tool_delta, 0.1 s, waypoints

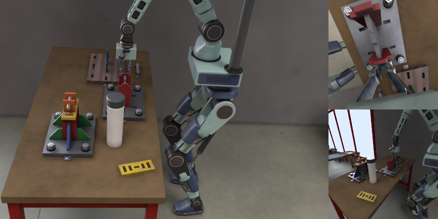R -100 988 1687, -1 100 1, -100 -1 -8, 9. Base. Camera 1839, 6 56 82, 99 -10 0

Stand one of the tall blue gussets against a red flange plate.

R500500510501500501491 B500499500
